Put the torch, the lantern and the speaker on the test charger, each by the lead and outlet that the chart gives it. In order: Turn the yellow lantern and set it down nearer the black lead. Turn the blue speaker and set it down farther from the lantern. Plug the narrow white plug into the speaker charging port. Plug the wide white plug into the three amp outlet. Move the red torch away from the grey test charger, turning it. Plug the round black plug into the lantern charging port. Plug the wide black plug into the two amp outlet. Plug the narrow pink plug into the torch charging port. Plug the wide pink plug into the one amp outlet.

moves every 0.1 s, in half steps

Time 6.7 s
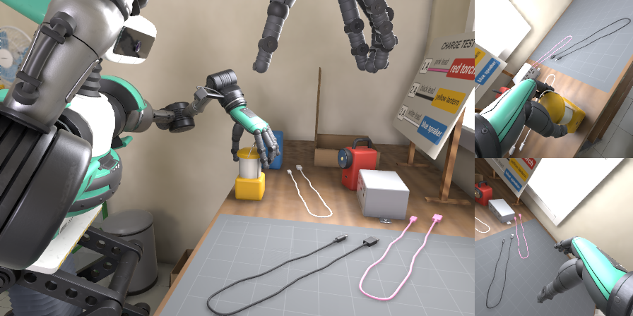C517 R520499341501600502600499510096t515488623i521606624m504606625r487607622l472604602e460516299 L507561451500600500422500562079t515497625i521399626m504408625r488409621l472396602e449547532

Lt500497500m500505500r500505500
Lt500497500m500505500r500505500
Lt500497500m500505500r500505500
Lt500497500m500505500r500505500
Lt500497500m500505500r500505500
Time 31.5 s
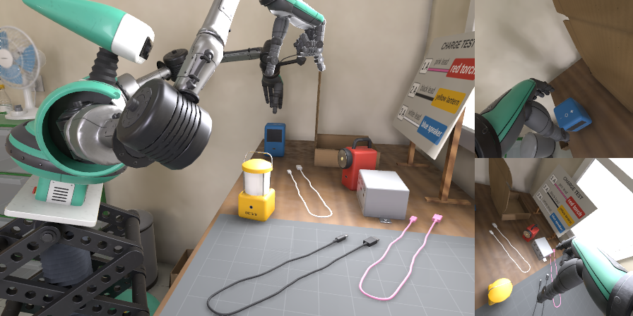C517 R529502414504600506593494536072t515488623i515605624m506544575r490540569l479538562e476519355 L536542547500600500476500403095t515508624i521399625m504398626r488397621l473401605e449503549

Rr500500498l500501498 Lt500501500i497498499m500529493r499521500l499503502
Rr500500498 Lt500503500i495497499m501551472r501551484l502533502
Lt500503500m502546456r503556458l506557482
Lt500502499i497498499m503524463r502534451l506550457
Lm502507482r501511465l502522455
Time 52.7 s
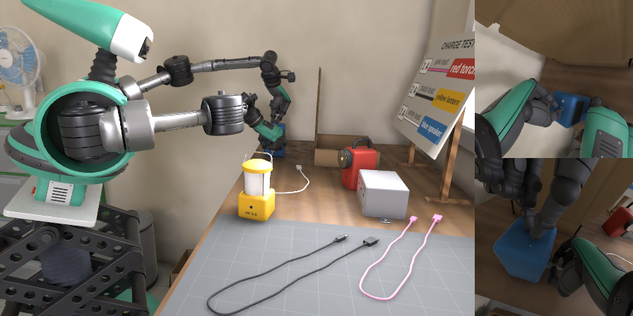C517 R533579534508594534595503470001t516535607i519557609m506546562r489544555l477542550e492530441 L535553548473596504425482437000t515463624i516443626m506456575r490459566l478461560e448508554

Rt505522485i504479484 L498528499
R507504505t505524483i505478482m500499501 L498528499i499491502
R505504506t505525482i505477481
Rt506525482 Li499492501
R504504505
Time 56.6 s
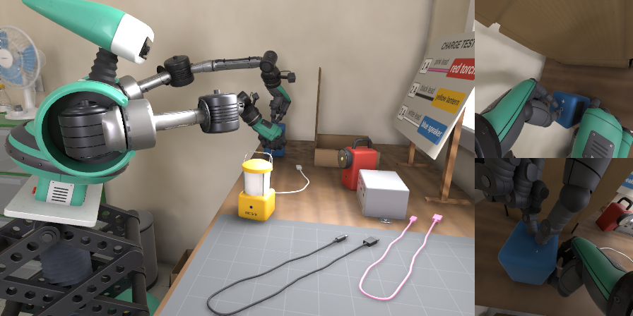C517 R534578536512594532591503459001t516535607i519557609m506545563r489544555l478542551e489530447 L535553548473596504425482436000t515463624i516444625m506456575r490459566l478461560e448508554

hold
hold
hold
Li501502500
hold
Rt504514492i502487491
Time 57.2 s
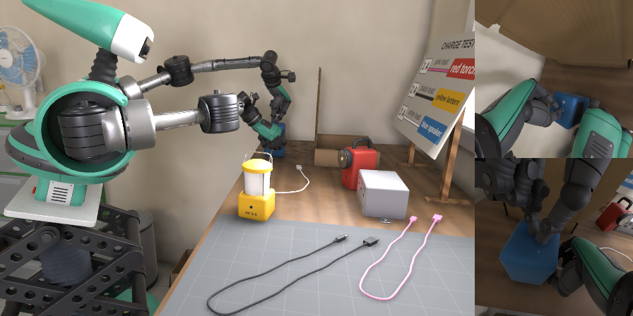C517 R534578535512594532591503459001t516535607i519557609m506545563r489544555l478542551e489530447 L535553548473596504425482436000t515463624i516446625m506456575r490459566l478461560e448508554

R503502502t499500500i500499500 Li500501500
R503500502t499499500i499501500
R503496502t500498500i499502500
R502488497t501497500i500503500 Li501501500
R499480487t501494500i499506499m500499503r500498502l500499502
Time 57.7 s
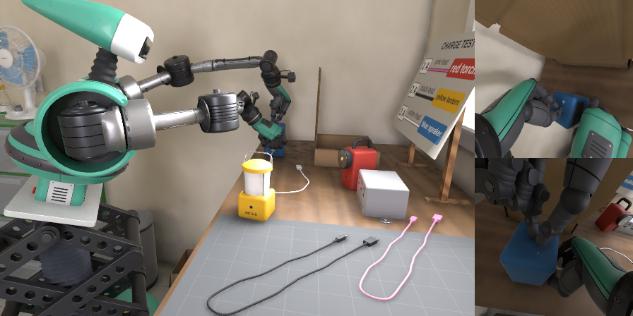C517 R534578536512594532591503459002t516534607i519558609m506545563r489544555l478542551e489529447 L535553548473596504425482436000t515463624i516445626m506456575r490459566l478461560e448508554

R497472476t501494501i499507499m500499507r500499504l500499503
R496466471t501497500i499505499m500498507r500498507l501498506 Li501500499
R497472473m500500506l501499504
Rm500500505r500500503l500500502
R502498497r500500502l500500502 Li500500501
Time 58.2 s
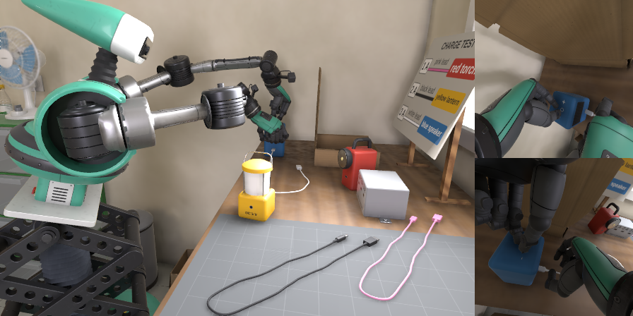C517 R533570530512594533591502459011t518529607i518565608m506543572r490541563l478540556e492525440 L535553547473596504425482436000t515463624i517446624m506456575r490459566l478461560e448508554

Rr500500502 Li500499501
R502502501 Li500498501
Rr500500502l501500501 Li500498501
Rl501500501 L497520493
Rr500499501 L497508493
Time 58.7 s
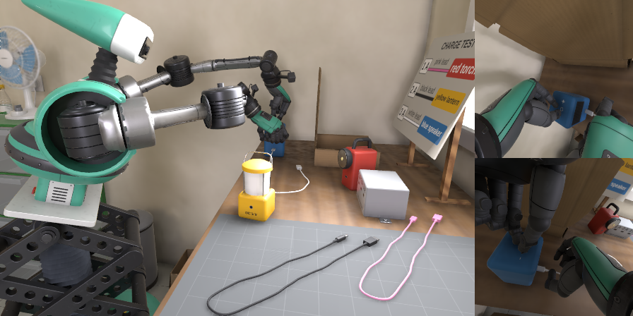C517 R533570530512594532591502459011t518528607i518565608m506543574r490541565l479540559e492525440 L535553548473596504425482436000t515463624i516443626m506456575r490459566l478461560e448508554

Rl500499501 L500492493
L501478496
L499454497t500504500i500496500
L497432498i499496500
L498440499i499497500
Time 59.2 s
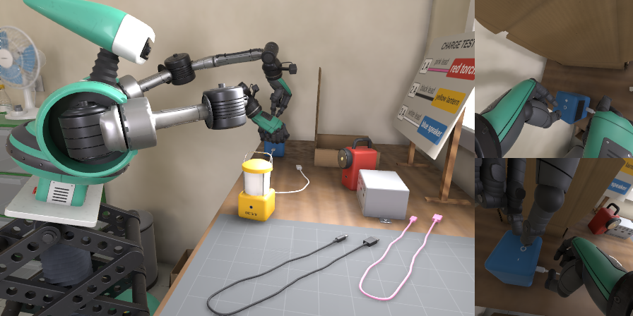C517 R533570530512594532591502459011t518529607i518565608m506543574r490540566l478539560e492525440 L535544547471596503425480437002t515466624i516440626m506456575r490459566l478461560e449506551

L500468500
Le499492494
L500502500
hold
R498498499t499497500i499502500 L499496497t500498500i501504500
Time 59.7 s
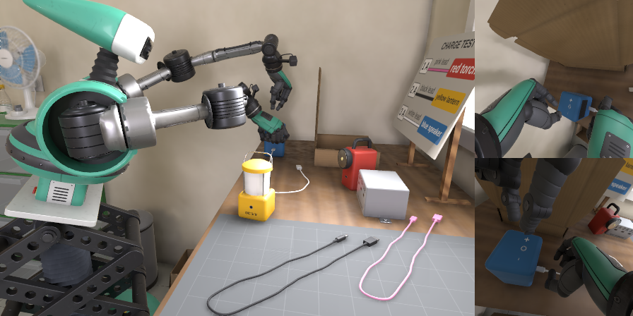C517 R533570530512594532591503459011t518528607i518565608m506543574r490540566l478539560e492525440 L535540547471596503425479437004t515467624i515440626m506456575r490459566l478461560e449503549

R497480498501500496500i499503500 L502472494499500497500t500496499i501505498m500500499l501500499
R493464495502498489500 L505448489498500496500t502484495i503517494m500500497r500500498l501499498
R486468485503496478500 L506448477498502492500t500499500i500501500m500500499r500500501l501500500
R479490471503494471500 L506468470497504491500t501492497i501508497m500500499r500500499l500500499
R477512452506488467500 L502490470496504488500t500499500i500502500m500500497r500500497l501500497
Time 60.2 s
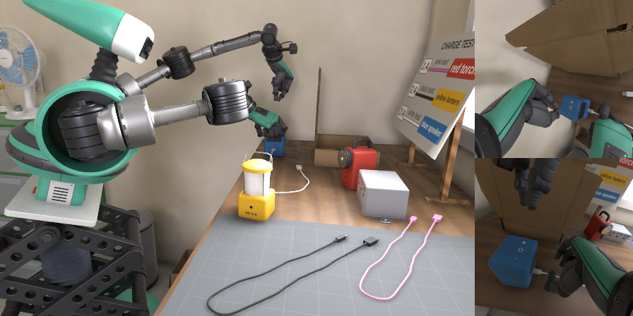C517 R531565527524591534592491461015t517526607i517568608m506543574r490540566l478539560e494522435 L536531543476597502423482438000t516460623i517448624m506456573r490459565l479461559e449500547

R481524436509484470500 L490500476495504487500t500503501i500497501m500500501r500500501l500500501
R489526414511478476500 L471500485494506488500t500501501i500499501m500500499r501500500l500499500
R497522398510474485500 L455492495492506490500t499502501i499496501m500500503r500500503l500500502e454490556
R508516389508468498500 L441484505493506493500t500495499i500505499m500500501r500500501
R521510393505468506500 L430480510492508494500t500501501i500498501m500500502
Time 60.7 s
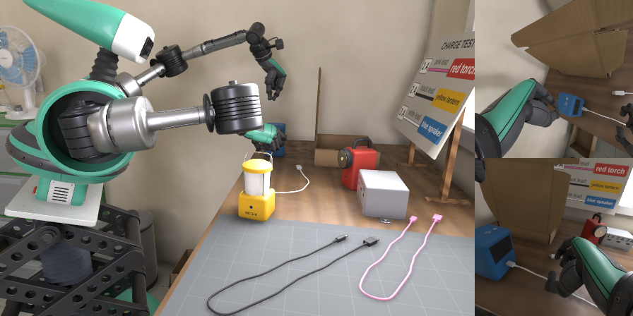C517 R529569509533582546594477475015t517526607i517568608m506543574r490540566l478539560e499522406 L531530539485599499419487442000t515462624i516445625m506457573r490460566l479461559e439499558

R541502412501468516500 L420480513492508494500i500497501
R561494440495472521500 L416478512491508492500
R581488481487478525500 L417482508491506489500
R589492513482484526500 L424486501491506489500e428512548
R576510531484490523500 L443492497491506492500e443510533
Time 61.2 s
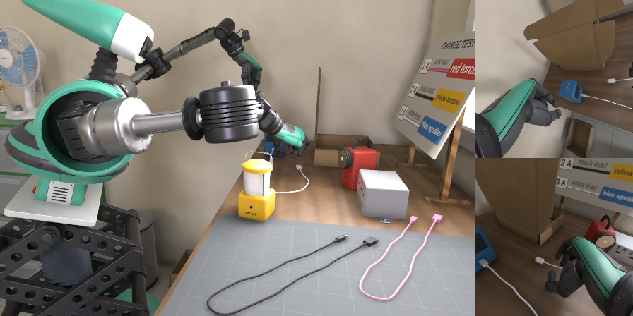C517 R544569495505588547600494500015t517526607i517568608m506543574r490540566l478539560e497520390 L509525541495600493415492448000t515463625i516443626m506456574r490460566l479461559e421501573

R557528530487496515500 L463496497493504495500
R532536520492500509500 L481500496497502498500
R513530509 L492498497498500499500
R501518503
hold
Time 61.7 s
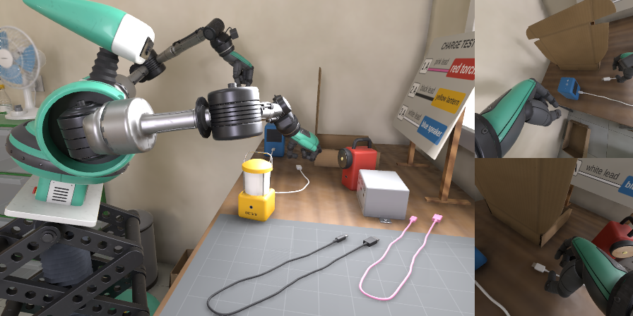C517 R552576499497591541600503502015t517526607i517568608m506543574r490540566l478539560e499523399 L504524540498599490414493450000t515463625i516443626m506456574r490460566l479461559e416503576

hold
R500500500
hold
R501504503
R500510510
R499520519500502500500
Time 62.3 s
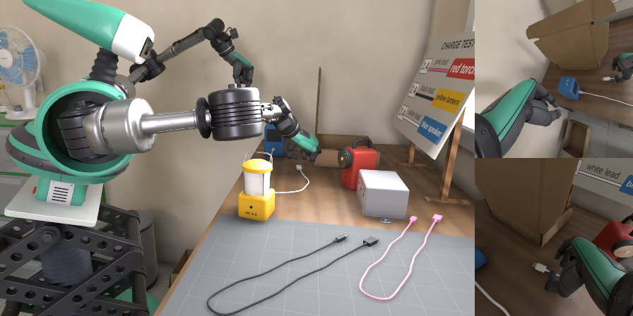C517 R552577500497591541600502502015t517526607i517568608m506543574r490540566l478539560e499523400 L504524540498599490414493450000t515463625i516443626m506456574r490460566l479461559e416503576

R499528526500504500500
R500534524e503508531
R499536519500502500500
R500532510
R498528503
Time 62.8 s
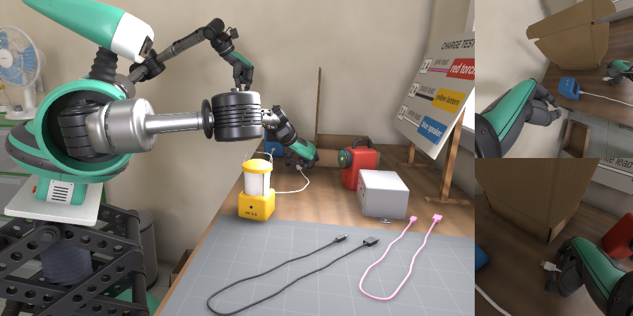C517 R552585505497591541600503500015t517526607i517568608m506543574r490540566l478539560e500526406 L504525540498599490414493450000t515463625i516443626m506456574r490460566l479461559e416502576

R499518502
R500514500
R500510500
hold
hold
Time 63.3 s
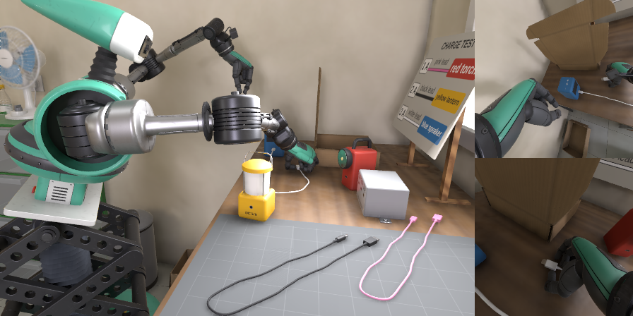C517 R552587505498591541600502500015t517526606i517568607m506543574r490540566l478539560e500527406 L504524540498599490414493450000t515463625i516443626m506456574r490460566l479461559e416502576

Rt500499500
hold
Ri500501501
R498506499
Rt501502500i500498501
Rt500505501i500496501
hold
R497506501t500504500i500496500
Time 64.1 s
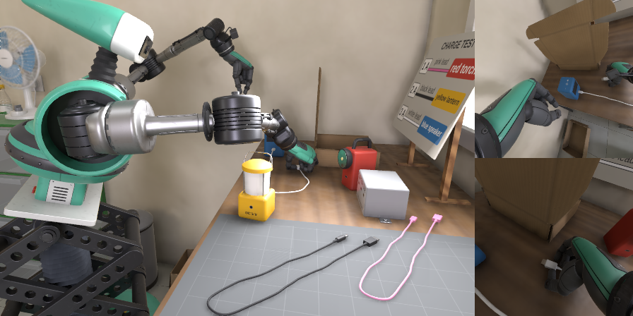C517 R552587505498591541600502500010t518529607i518565608m506543574r490540566l478539560e500527406 L504524540498599490414493450000t515463625i516443626m506456574r490460566l479461559e416502576

Ri501495501
hold
Rt500502500i501496501
Rt500503500i500495500
Rt500501500i499500500
Rt500500499i500498499m500500499l501501499
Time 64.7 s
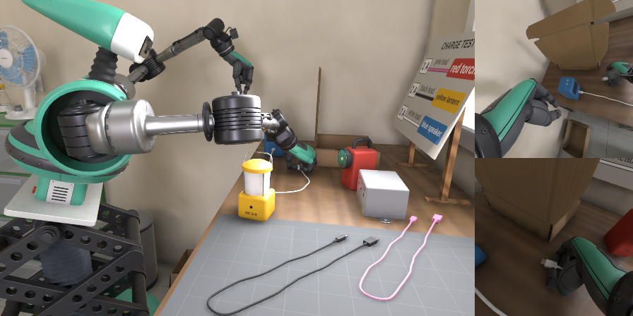C517 R552587505498591541600502500005t518532607i518560608m506543574r490540566l478539560e500527406 L504524540498599490414493450000t515463625i516443626m506456574r490460566l479461559e416502576

Rt500502498i500497498m500500497r500500497l501501497
R498508499 L500500500
R498510499t500503499i500496499m500500497r500500497l501500497
Rm500500497r500500497l500500498
Rm500500497l500500498
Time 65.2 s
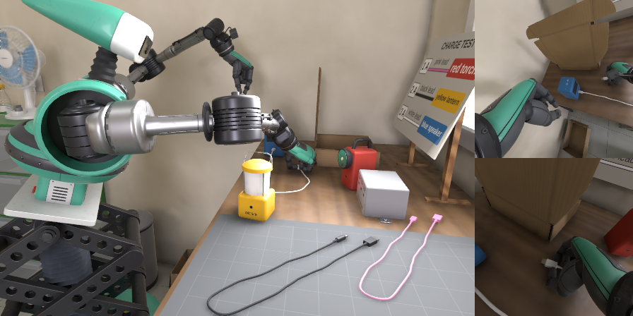C517 R552587505498591541600502500004t518533606i518560607m507543570r490540562l479539556e500527406 L504524540498599490414493450000t515463625i516443626m506456574r490460566l479461559e416502576

Rm500500497r500500497l500500498
hold
Rm500500497r500501498l500501498
Rt500505498i501493498m500501498
Rt500508496i502490496r500501499
R498506499t500509496m500501498r500501498l500501499
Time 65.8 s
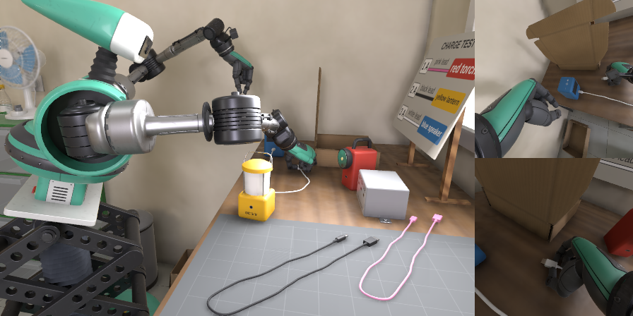C517 R552587505498591541600502500004t518533606i518560607m507544565r490541559l478541553e500527406 L504525540498599490414493450000t515463625i516443626m506456574r490460566l479461559e416502576

R498498499t500510495i502489495
R497490501r500501498l500501499
R499484502r500501499
R500476500t500506497i501492496m500501499r500501499
R500476500t500503498i501494498r500501499
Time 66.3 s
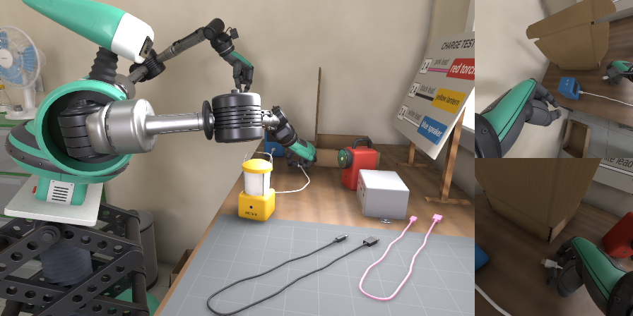C517 R552584505498591541600502500005t518533606i518560608m507545563r490543556l478542551e500526406 L504524540498599490414493450000t515463625i516443626m506456574r490460566l479461559e416502576

R498476499
R500476500
R501478498
hold
R498496499
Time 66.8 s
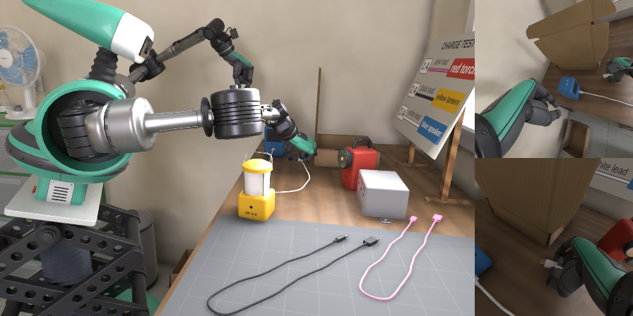C517 R552580505498591541600502500005t518533606i519560608m507546563r490543556l478542551e499524405 L504525540498599490414493450000t515463625i516443626m506456574r490460566l479461559e416502576

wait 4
R498498499
hold
hold
R498498499
hold
hold
R485482483498506499500t500505498i501493496
R470466462497514501500t500508496i501489494m500499501r500500501
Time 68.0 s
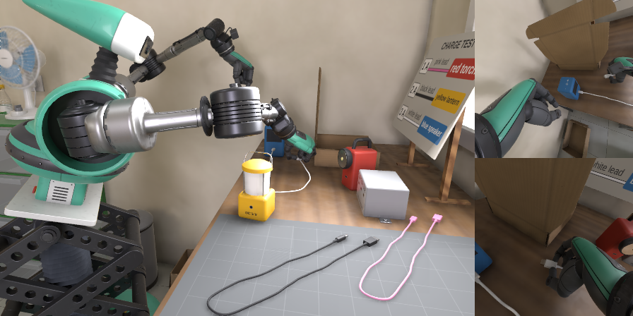C517 R551579504498591541600502499005t518533606i519559608m507546563r490543556l478542551e499523404 L504525540498599490414493450000t515463625i516443626m506456574r490460566l479461559e416502576

R454462437497522501500t501510495i502488493
R442472419496528502500t501513493i503485491
R438480411496534502500t502516491i504483489r500500499
R442486411495538504500t502518490i503481487m500500499e483478447
R455488418495540504500t502521488i503480485e484478457
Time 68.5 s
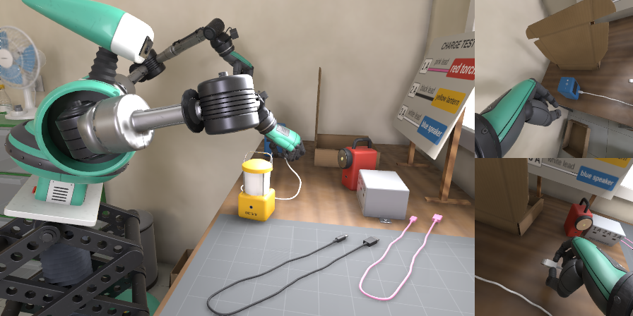C517 R537572482509592537596503471004t518533607i518559608m507545563r490543556l478542551e496517389 L504525540498599490414493450000t515463625i516443626m506456574r490460566l479461559e416502576

R468486427498540503500t502523485i505478483
R488482443499538502500t502524484i505477482
R505482457499538502500t503524484
R527476472502540501500
R542472485504540498500
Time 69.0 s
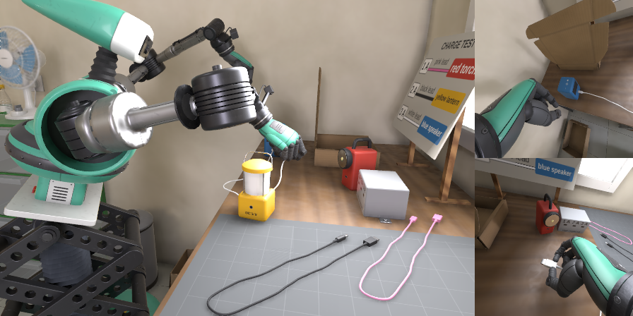C517 R538567471520592534580504440004t518533607i519559608m507545563r490543556l478542551e494514386 L504525540498599490414493450000t515463625i516443626m506456574r490460566l479461559e416502576

R552470495504538498500t502520487i504480485m500501500l500500499
R559468499503538495500t501516491i503483489m500501498r499501498l500501498
R560470498503540495500t500511494i502487492
R555474494502540494500t500512493m500500499r500501500l501500500
R545478487502538494500t500511494i503488492m500500501
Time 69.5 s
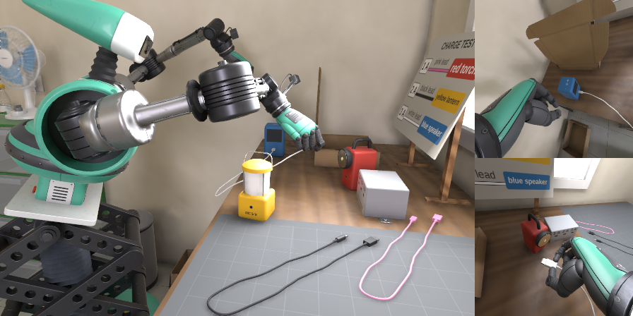C517 R553560469534590527556504417004t518533607i518559608m507545561r490544555l478542550e496513396 L504525540498599490414493450000t515463625i516443626m506456574r490460566l479461559e416502576

R536480483499538494500r500500501
R524482473499538494500
R514486466498540496500t500512494i500487492l500500501
R503490456497540498500t500510495i499488493e497484515
R496494449496538499500i501488493e492474504
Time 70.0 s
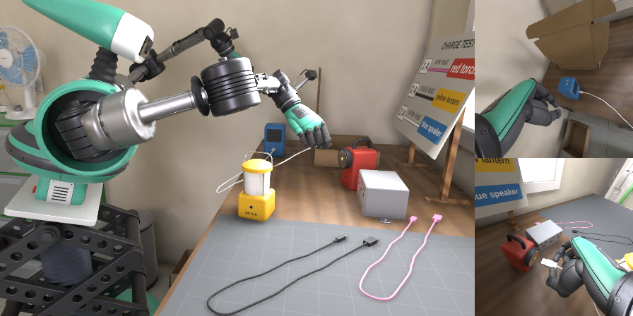C517 R558556461543589512525501403005t517533607i518559608m507546562r490544556l478542551e497511403 L504525540498599490414493450000t515463625i516443626m506456574r490460566l479461559e416502576

R488496443496538499500t501511494e490466500
R483498440496538499500t501513493i503485491e487464498 Le498496499
R478500436494540501500t501512493i502487491e484460499
R476506432495540504500t502514492i503484490e485470490
R476508430495540504500t502517491i502482488e490482483
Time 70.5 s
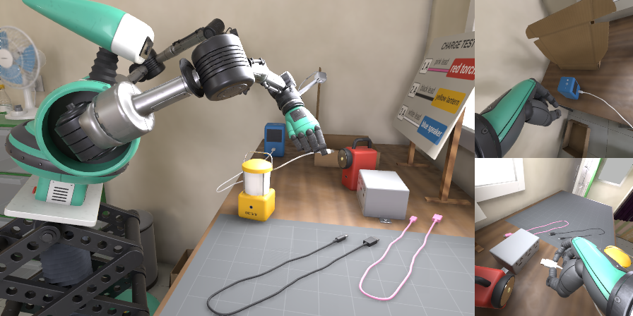C517 R554557446544589496496498400004t517533607i519559608m507546562r490544556l478542551e493502402 L504525540498599490414493450000t515463625i516443626m506456574r490460566l479461559e416502576

R473512426495538504500t503519489i504480486e491488477
R474518431497534505500t502522486i505479484e493492478
R481520443498528503500t503524484i506477482e495496482
R489522463498518503500
R496522478499510502500t502521487i505480485
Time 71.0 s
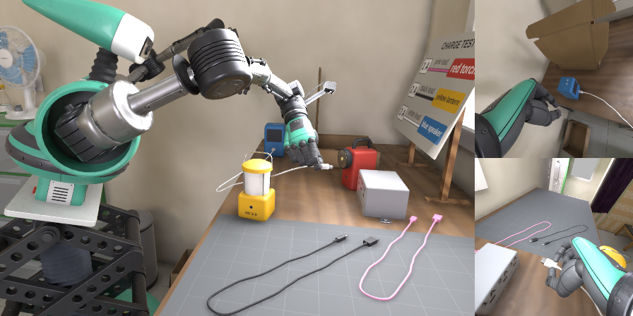C517 R548562430539590482470494405005t519533607i518559608m507546562r490544556l478542551e492501397 L504525540498599490414493450000t515463625i516443626m506456574r490460566l479461559e416502576

R500512490t501516491i504483489m500500499r500501499l500500499
Rt500512493i503487492
Rt499511494i502488493r500500499
R500500500499500502500m500500501r500499500l501500500
R500500500
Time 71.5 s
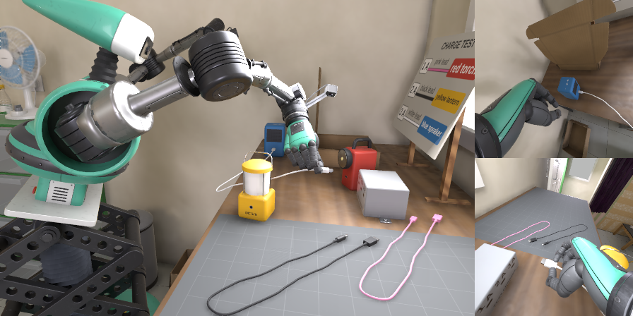C517 R548563429538590482468494405005t518533607i518559608m507546561r490544555l478542550e492502397 L504525540498599490414493450000t515463625i516443626m506456574r490460566l479461559e416502576

hold
R500500500
R503508499
R506518499503498499500
R510528500
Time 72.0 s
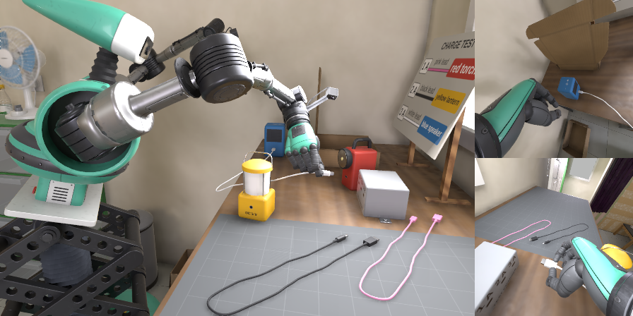C517 R549566429538591483469495405005t518533607i518559608m507546562r490543555l478542550e493503397 L504525540498599490414493450000t515463625i516443626m506456574r490460566l479461559e416502576

R512536501
R512540501502498501500
R512538501
R510532500503498499500
R507524500503498499500
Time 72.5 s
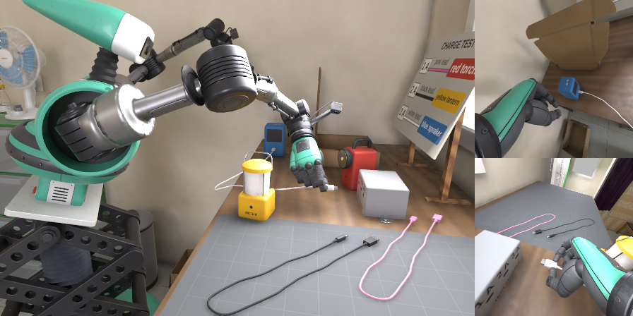C517 R552575429538591484470496405005t518533607i518559608m507546562r490543555l478542550e495507398 L504525540498599490414493450000t515463625i516443626m506456574r490460566l479461559e416502576

R506518499502498501500
R504510498502498501500
R503506499
hold
hold
hold
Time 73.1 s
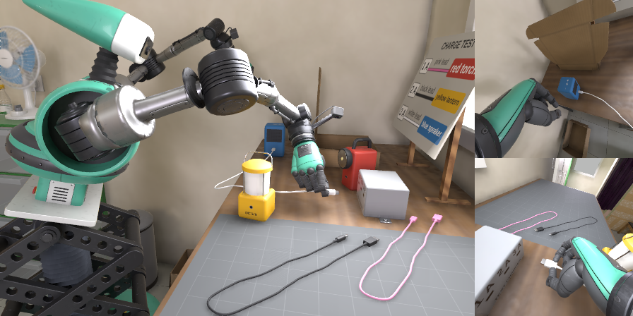C517 R553577429538591486471497404005t517533607i518559608m507546562r490543555l478542550e495509398 L504525540498599490414493450000t515463625i516443626m506456574r490460566l479461559e416502576

R509498497
R522498493500502500500
R533498491
R538500490
R538498490
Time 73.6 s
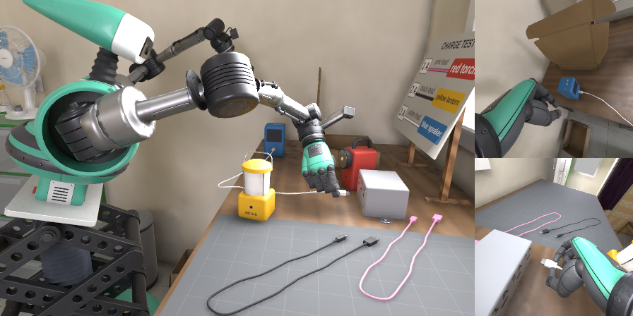C517 R560577428537592485470497405005t517533607i518559608m507546562r490543555l478542550e496510400 L504525540498599490414493450000t515463625i516443626m506456574r490460566l479461559e416502576

R530500492
R521500495501502498500
R514498497
R508498498
R503498499498500499500
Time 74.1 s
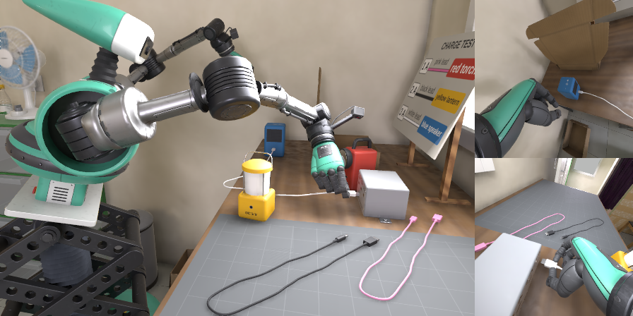C517 R564577427538591485469497405005t517533607i518559608m507546562r490543555l478542550e497512402 L504525540498599490414493450000t515463625i516443626m506456574r490460566l479461559e416502576

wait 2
R498500499
hold
R501500498
R504500498
R506500499
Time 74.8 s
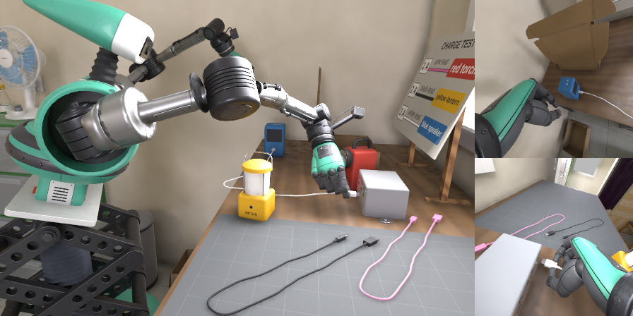C517 R565577426538591484469497405005t517533607i518559608m507546562r490543555l478542550e497512403 L504525540498599490414493450000t515463625i516443626m506456574r490460566l479461559e416502576

R506500499
R504500498
R504500498
R504498498
R503498499
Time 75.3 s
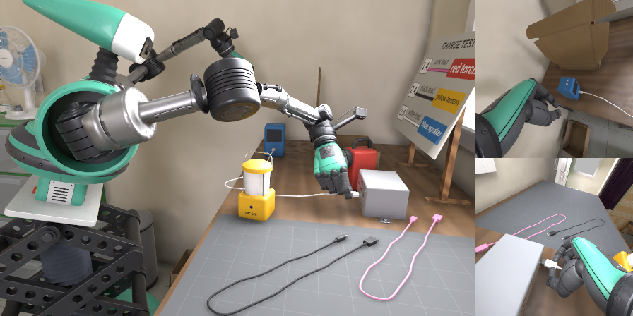C517 R566577426538591484469497405005t517533607i518559608m507546562r490543555l478542550e497513403 L504525540498599490414493450000t515463625i516443626m506456574r490460566l479461559e416502576

R503498499
R503500499
R504500498
R504500498
R506498499
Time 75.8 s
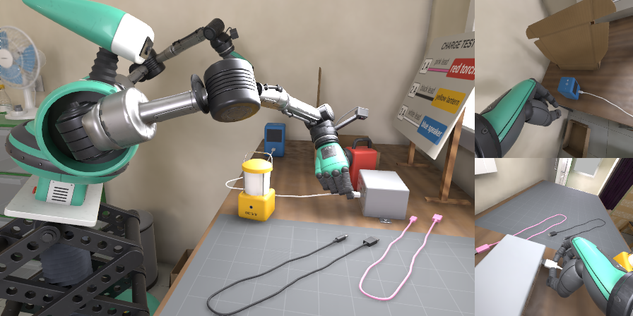C517 R567577426538591484469497405005t517533607i518559608m507546562r490543555l478542550e497513404 L504525540498599490414493450000t515463625i516443626m506456574r490460566l479461559e416502576

R507498500t501513493i503485490r500500501l500500501
Rt502516491i504483488
Rt502518489i504481486
Rt503520488i504479485
Rt503523486i505477483
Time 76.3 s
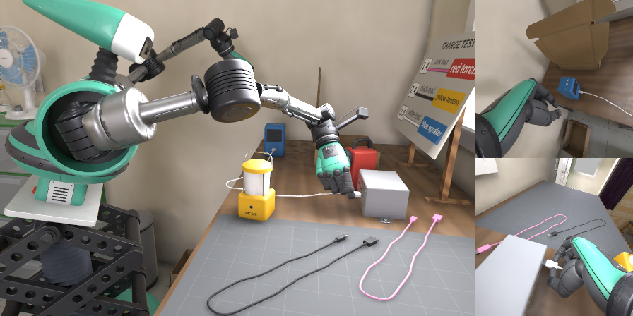C517 R567577426538591484469497405005t516533607i518559608m507546562r490543556l478542551e497513404 L504525540498599490414493450000t515463625i516443626m506456574r490460566l479461559e416502576

Rt504524485i506477482
R503500499502498501500i506477481
R508500498
R511500498500496500500
R511500498500496500500
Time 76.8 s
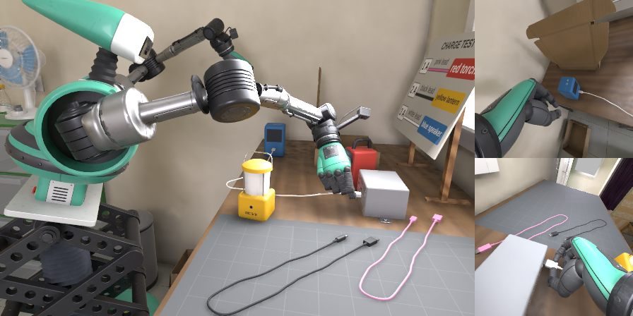C517 R568577426537592485470497405004t516533607i518559608m507546562r490543556l478542551e497513404 L504524540498599490414493450000t515463625i516443626m506456574r490460566l479461559e416502576

R513500499500494500500
R514500497
R517500497500496500500
R517500497500496500500
R513502499
